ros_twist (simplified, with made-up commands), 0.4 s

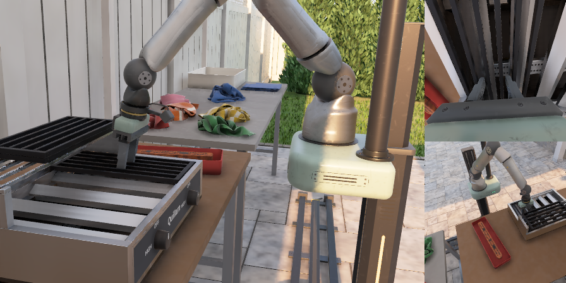R 535 269 101, 18 0 -98, 1 100 0, 46. Camera 111 1259 441, 20 -95 -26, -98 -21 3

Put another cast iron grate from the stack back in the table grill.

twist: {linear: {x: 0.003, y: -0.002, z: 0.078}, angular: {x: 0.02, y: 0.00, z: 0.04}}
gripper: {position: 0.046}
